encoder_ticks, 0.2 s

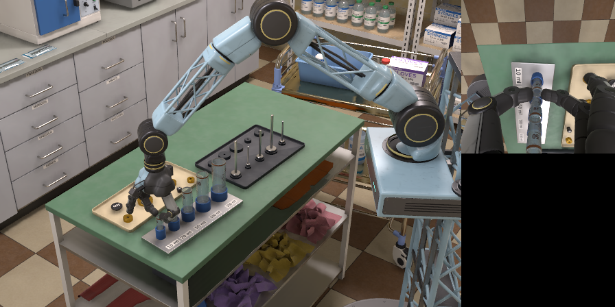R joints -3 50 8 90 -9 41 51, 794 105 95, 0 0 -100, 80 -60 0, 13, tips 0 -21 158, 30 95 176, 0 15 160, -30 95 176. Torso joints 625. Camera 464 1643 1300, 6 -84 -53, -100 -7 0
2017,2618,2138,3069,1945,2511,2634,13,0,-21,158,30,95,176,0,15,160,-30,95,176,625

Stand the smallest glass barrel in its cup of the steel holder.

2017,2618,2138,3069,1945,2510,2634,15,0,-22,158,30,95,176,0,16,160,-30,95,176,625
